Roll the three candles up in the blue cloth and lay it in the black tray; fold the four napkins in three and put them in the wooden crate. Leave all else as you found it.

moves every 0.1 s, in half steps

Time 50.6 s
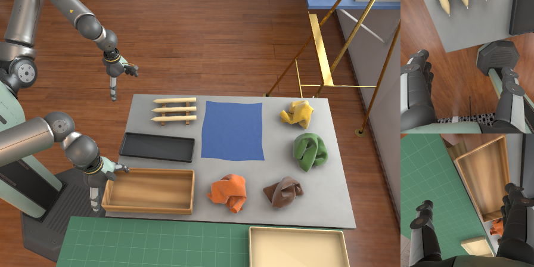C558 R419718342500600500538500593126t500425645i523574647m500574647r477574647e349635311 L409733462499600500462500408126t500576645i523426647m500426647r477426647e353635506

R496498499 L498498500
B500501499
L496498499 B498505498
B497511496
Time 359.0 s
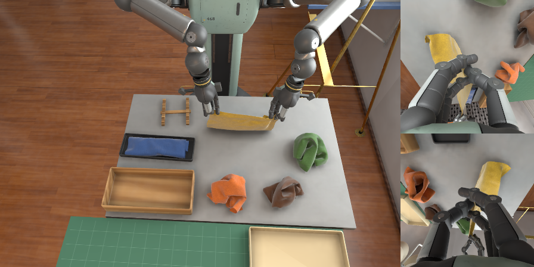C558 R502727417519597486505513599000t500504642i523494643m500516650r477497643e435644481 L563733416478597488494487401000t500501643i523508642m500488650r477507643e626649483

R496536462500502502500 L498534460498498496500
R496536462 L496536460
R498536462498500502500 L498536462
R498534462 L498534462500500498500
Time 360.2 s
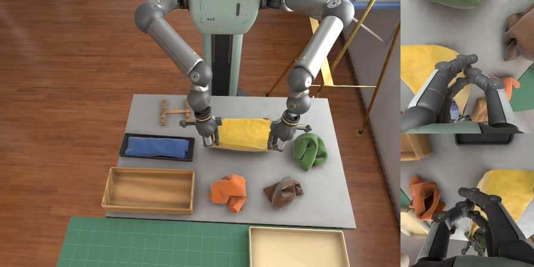C558 R501746396517598486505513599000t500504642i523494643m500516650r477497643e451658471 L562752395481597487494486401000t500501643i523508642m500488650r477507643e610659469

hold
R498498502
hold
R498500504498500500500
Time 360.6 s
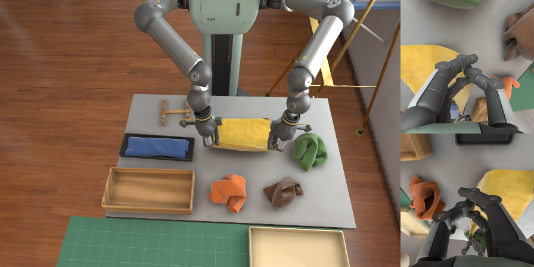C558 R501746396517598486505514599000t500504642i523494643m500516650r477497643e451658471 L562752395481597487494486401000t500501643i523508642m500488650r477507643e610659469

R498502508494502500500 L500500506496500498500
R497504512492502502500 L501504512492500498500
R497508520486500503500 L499508516486500499500
R497510524482500503500 L499510520482498499500
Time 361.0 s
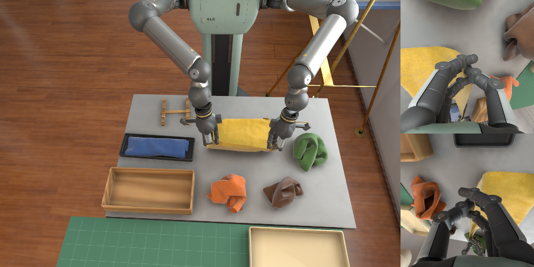C558 R501747398515596478505522597000t500504642i523494643m500516650r477496643e446657472 L562754397482596480494478403000t500501643i523508642m500489650r477507643e614659471

R496514528478502503500 L499512522480498499500
R498516530476502501500 L501514524478500499500
R498518532476500503500 L502518526478500499500
R498520534478500503500e480498507 L500518526476500499500e539524516
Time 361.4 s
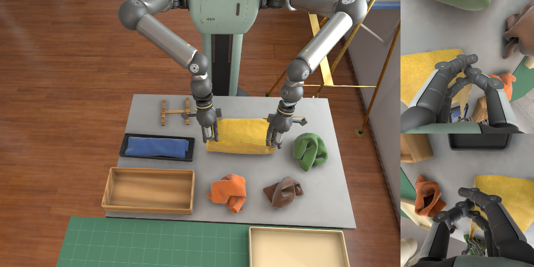C558 R501750403513592463506537593000t500504642i523494643m500516650r477496643e437657474 L562756401483592466495465407000t500501643i523508642m500489650r477507643e623661475

R498522534478502503500 L500518526476498499500e539534514
R500520534476502503500 L502516526478498497500e533532512
R500524536476502505500 L502516526478498497500e525524511
R500524534478502505500 L499516524478498497500
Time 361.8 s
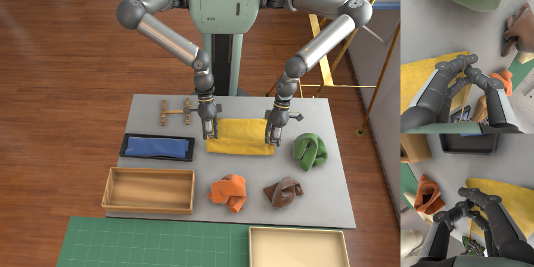C558 R501756411509584446506554584000t500504642i523494643m500516650r477496643e435657475 L562760406485584448495447415000t500501643i523508642m500489650r477506643e631667479

R502526532480500505500 L499518524480498497500
R502526528482502505500 L499518522482498497500e516530505
R500526526486502503500 L501516518484498499500e516534505
R499524522488502503500 L501514518486498499500e512530503
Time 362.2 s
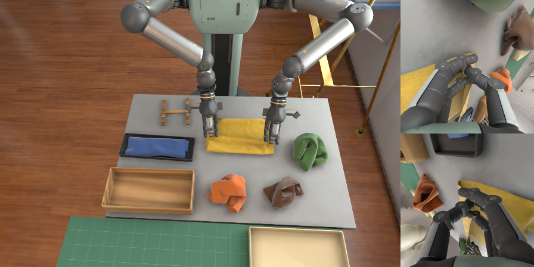C558 R502762416506577436505564577000t500504642i523494643m500516650r477496643e438659473 L563764410487577438496437423000t500501643i523508642m500489650r477506643e634672480

R499520518490502503500 L499510514490498499500e506524500
R499512512492502502500 L499506510492498498500e502512500
R498506508
hold
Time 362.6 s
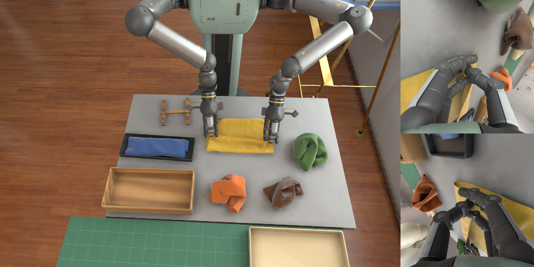C558 R502764418504574433505567574000t500504642i523494643m500516650r477496643e441662471 L562766411488574434496433426000t500501643i523508642m500489650r477506643e635675481

hold
L500498502
hold
Rt500509495 Li500499500r500501499
Rt500504497i500503501m500484494r500503501 Lt500493496i500495501m500514493r500497500
Rt500497501i500506503m500486496r500505502 Lt500499499i500492503m500511495r500494502
Rt500488503i500512504m500491497r500510503 Lt500507502i500486504m500505497r500488503
